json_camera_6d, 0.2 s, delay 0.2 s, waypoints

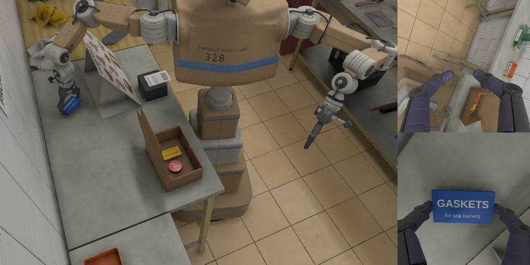R -591 -130 1508, -20 53 82, 41 -72 56, 93, tips 0 -56 146, 0 53 146. L 388 40 1157, -38 85 36, -47 16 -87, 30, tips 0 23 146, 0 -23 146. Base. Camera 1189, 5 -60 -80
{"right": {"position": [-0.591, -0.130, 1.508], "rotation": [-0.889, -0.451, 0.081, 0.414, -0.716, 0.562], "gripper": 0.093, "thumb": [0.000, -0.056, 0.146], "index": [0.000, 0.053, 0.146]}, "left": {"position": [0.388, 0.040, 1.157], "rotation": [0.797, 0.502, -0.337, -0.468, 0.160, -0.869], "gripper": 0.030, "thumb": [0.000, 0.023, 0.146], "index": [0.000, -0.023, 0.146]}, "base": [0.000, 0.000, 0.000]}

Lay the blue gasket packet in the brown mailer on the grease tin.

{"right": {"position": [-0.563, -0.137, 1.444], "rotation": [-0.889, -0.449, 0.087, 0.416, -0.717, 0.559], "gripper": 0.078, "thumb": [0.000, -0.046, 0.146], "index": [0.000, 0.038, 0.147]}, "left": {"position": [0.389, 0.040, 1.158], "rotation": [0.797, 0.502, -0.336, -0.468, 0.161, -0.869], "gripper": 0.031, "thumb": [0.000, 0.024, 0.146], "index": [0.000, -0.023, 0.146]}, "base": [0.000, 0.000, 0.000]}
